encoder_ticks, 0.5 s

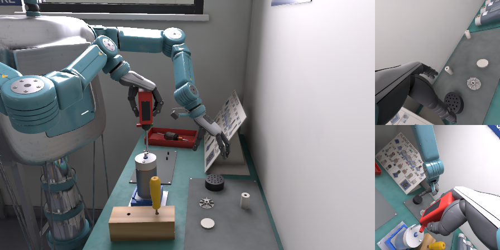R joints 77 8 -78 118 41 -92 68, 363 90 333, 5 3 -100, 83 55 6, 36, tips 13 19 124, 23 70 125, 6 71 125. L joints 93 42 -124 98 39 -45 88, 531 232 165, 0 0 -100, -100 0 0, 96, tips 15 12 123, 24 -106 124, 7 -106 126. Torso joints 434. Base. Camera 832 -574 619, -40 83 -38, 90 44 1
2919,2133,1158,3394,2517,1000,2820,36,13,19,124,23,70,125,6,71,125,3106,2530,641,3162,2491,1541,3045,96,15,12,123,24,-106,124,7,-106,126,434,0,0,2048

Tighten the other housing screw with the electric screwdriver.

2911,2136,1149,3395,2505,1002,2827,21,17,50,115,23,56,121,5,57,120,3107,2529,641,3160,2493,1542,3043,96,15,12,123,24,-105,124,6,-106,126,434,0,0,2048
